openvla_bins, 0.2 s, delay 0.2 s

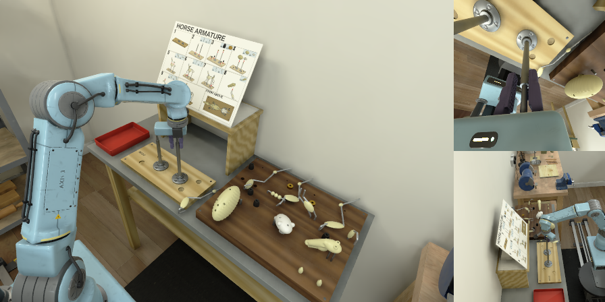R -169 -23 932, -5 79 62, 100 -2 10, 21. Base. Camera 714, 6 -79 -61

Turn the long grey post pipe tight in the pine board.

126 127 130 133 62 76 71 128 128 128
